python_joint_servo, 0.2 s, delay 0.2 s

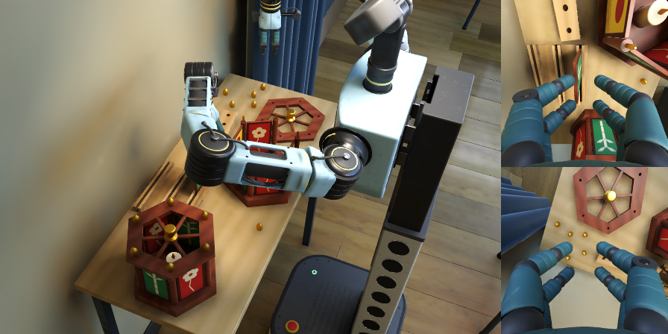R joints 120 69 -110 107 -78 94 101, 443 -322 244, 0 0 -100, -43 90 0, 28, tips 19 -22 131, 19 22 131, -19 21 131, -19 -22 131. L joints 107 33 -103 100 -77 84 -115, 462 99 200, -1 0 -100, -100 0 1, 23, tips 18 19 131, 19 -19 131, -19 -19 131, -19 19 131. Torso joints 695. Base. Camera -65 1085 1285, 25 -64 -73, -92 -39 2
right.servo_j([2.090, 1.205, -1.919, 1.876, -1.358, 1.647, 1.770])
right.gripper.move(0.028)
right.move_thumb(0.019, -0.022, 0.131)
right.move_index(0.019, 0.022, 0.131)
right.move_middle(-0.019, 0.021, 0.131)
right.move_ring(-0.019, -0.022, 0.131)
left.servo_j([1.860, 0.575, -1.798, 1.745, -1.336, 1.466, -2.014])
left.gripper.move(0.023)
left.move_thumb(0.018, 0.019, 0.131)
left.move_index(0.019, -0.019, 0.131)
left.move_middle(-0.019, -0.019, 0.131)
left.move_ring(-0.019, 0.019, 0.131)
torso.move(0.695)
base.move(0.000, 0.000, 0.000)

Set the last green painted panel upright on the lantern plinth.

right.move_thumb(0.019, -0.022, 0.132)
right.move_ring(-0.019, -0.021, 0.130)
left.servo_j([1.838, 0.576, -1.813, 1.713, -1.365, 1.448, -2.046])
left.move_thumb(0.018, 0.020, 0.131)
left.move_ring(-0.019, 0.020, 0.130)
